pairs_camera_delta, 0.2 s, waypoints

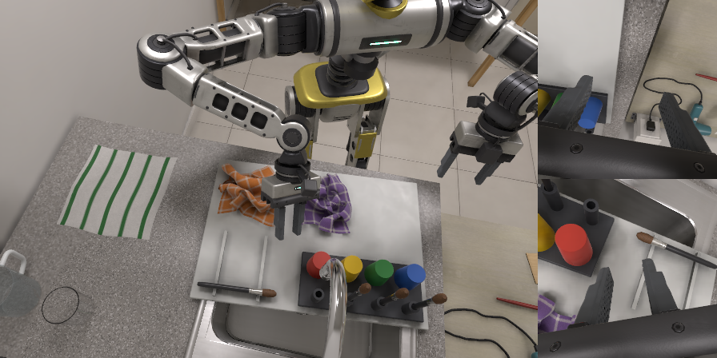R 41 108 726, -3 93 37, -86 16 -48, 32. L 419 -10 761, -9 67 74, 98 19 -6, 72. Base. Camera 1011, 3 -46 -89

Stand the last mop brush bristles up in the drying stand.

R: position x=-27 y=-1 z=+3 rotation rx=+5.5 ry=-5.5 rz=-2.6 | base forward=+0 left=+0 turn_left=+0.0
